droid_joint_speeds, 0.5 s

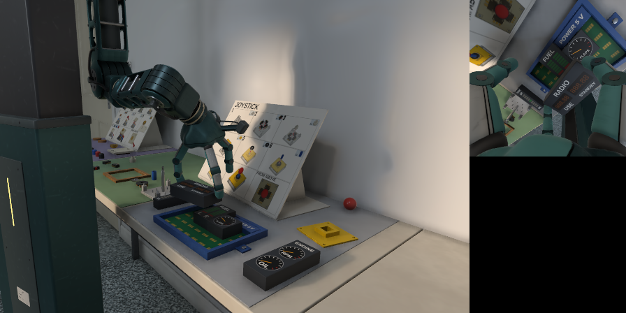R joints 109 -5 101 55 -100 90, 118 -276 908, 25 -4 -97, -95 19 -25, 120, tips 0 -63 153, 60 35 153, -63 36 153. Torso joints 832. Base. Camera -470 -682 1122, 84 49 -22, 51 -86 3

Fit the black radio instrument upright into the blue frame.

[0.16, 0.15, -0.34, -0.01, 0.16, -0.11, 0.29, 0.000, 0.000, 0.000, 0.000, 0.000, 0.000, 0.000, 0.000, 0.000, 0.000, 0.000, 0.000, 0.000]
